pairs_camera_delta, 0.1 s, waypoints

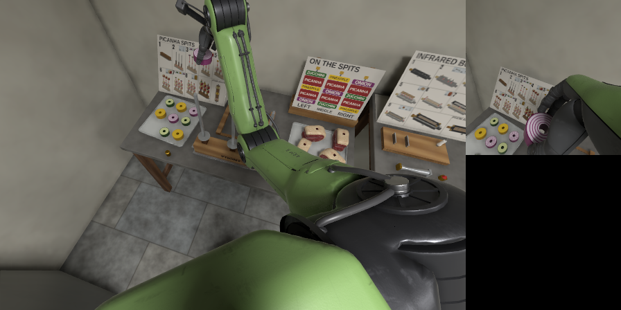R -91 -302 603, -42 36 83, 18 -87 47, 48, tips 15 15 125, 24 77 125, 6 78 126, -10 40 64. Base. Camera 893, 0 -50 -87

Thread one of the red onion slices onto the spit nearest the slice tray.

position x=-2 y=+42 z=+68 rotation rx=+0.3 ry=+0.0 rz=-1.5 grip=-4 thumb thumb_x=+0 thumb_y=+4 thumb_z=+0 index index_x=+0 index_y=-1 index_z=+0 middle middle_x=+0 middle_y=-2 middle_z=-1 ring ring_x=+0 ring_y=+0 ring_z=+0 | base forward=+0 left=+0 turn_left=+0.1
